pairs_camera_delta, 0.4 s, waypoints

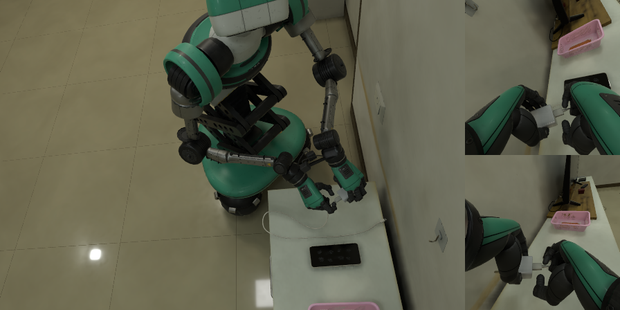R 345 151 1349, 82 21 53, 10 86 -49, 11, tips 17 28 108, 17 66 108, 6 43 73, -10 41 64, -21 40 57. L 376 126 1327, 23 50 84, -55 -65 53, 35, tips 6 -21 123, 22 -70 126, 4 -73 126, -12 -75 121, -27 -64 109. Camera 1410, -19 -54 -82

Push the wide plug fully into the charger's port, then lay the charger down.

R: position x=-27 y=+4 z=-36 rotation rx=-1.5 ry=-2.5 rz=+0.2 grip=+1 thumb thumb_x=+0 thumb_y=+0 thumb_z=-1 index index_x=+0 index_y=+1 index_z=+0 middle middle_x=+0 middle_y=+0 middle_z=+1 ring ring_x=+0 ring_y=+0 ring_z=+2 little little_x=+0 little_y=+0 little_z=+2 | L: position x=+0 y=+0 z=+0 rotation rx=-0.1 ry=+0.0 rz=-0.1 grip=-15 thumb thumb_x=+9 thumb_y=-47 thumb_z=-20 index index_x=-2 index_y=+27 index_z=-10 middle middle_x=+0 middle_y=+14 middle_z=-5 ring ring_x=+0 ring_y=+4 ring_z=-1 little little_x=-1 little_y=-1 little_z=+0
